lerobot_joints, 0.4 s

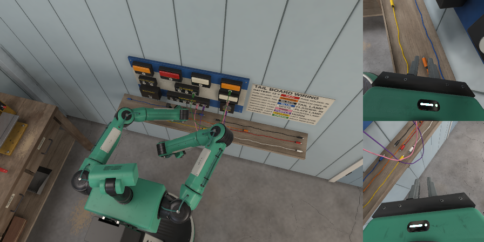R joints 106 17 -125 127 -113 99 -20, 476 -161 108, 47 -53 -71, -75 -66 0, 20. L joints 90 -5 -122 60 -108 93 -46, 712 52 43, 30 65 -70, 91 -42 0, 24. Torso joints 566. Base. Camera -94 -419 1713, 41 19 -89, 28 -96 -8
{"right_j1.pos": 105.5, "right_j2.pos": 17.2, "right_j3.pos": -124.8, "right_j4.pos": 127.0, "right_j5.pos": -113.4, "right_j6.pos": 99.1, "right_j7.pos": -20.3, "right_grip.pos": 18, "left_j1.pos": 90.1, "left_j2.pos": -5.2, "left_j3.pos": -122.1, "left_j4.pos": 59.8, "left_j5.pos": -108.0, "left_j6.pos": 93.0, "left_j7.pos": -46.0, "left_grip.pos": 22, "t1.pos": 566.3, "forward.pos": 0.0, "left.pos": 0.0, "turn_left.pos": 0.0}

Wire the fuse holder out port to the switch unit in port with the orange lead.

{"right_j1.pos": 105.5, "right_j2.pos": 17.2, "right_j3.pos": -124.8, "right_j4.pos": 127.0, "right_j5.pos": -113.3, "right_j6.pos": 99.1, "right_j7.pos": -20.3, "right_grip.pos": 18, "left_j1.pos": 87.1, "left_j2.pos": -7.0, "left_j3.pos": -123.0, "left_j4.pos": 54.1, "left_j5.pos": -108.8, "left_j6.pos": 90.9, "left_j7.pos": -47.5, "left_grip.pos": 22, "t1.pos": 566.3, "forward.pos": 0.0, "left.pos": 0.0, "turn_left.pos": 0.0}
